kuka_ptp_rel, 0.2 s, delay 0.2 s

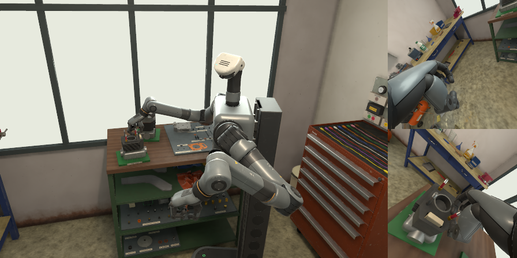R joints 15 49 -6 102 54 -69 -4, 608 -362 141, 4 -2 -100, 93 37 3, 4, tips 15 30 107, 25 57 109, 6 45 64, -14 43 57. L joints -48 37 78 138 98 -92 -19, 220 510 284, 0 0 -100, -98 19 0, 10, tips 18 -28 107, 26 -65 109, 6 -44 75, -13 -40 67. Torso joints 726. Camera 156 1247 957, 5 -90 -43, -100 -6 2

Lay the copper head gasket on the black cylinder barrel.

R: PTP_REL {A1 0.45, A2 1.08, A3 1.22, A4 1.16, A5 1.91, A6 -1.81, A7 -0.39}
R: GRIP(19.6)
R: SET_thumb({thumb_x 0.2, thumb_y 1.2, thumb_z 0.2})
R: SET_middle({middle_x 0.0, middle_y -0.8, middle_z 3.4})
R: SET_ring({ring_x 0.0, ring_y -0.3, ring_z 1.7})
L: GRIP(10.3)
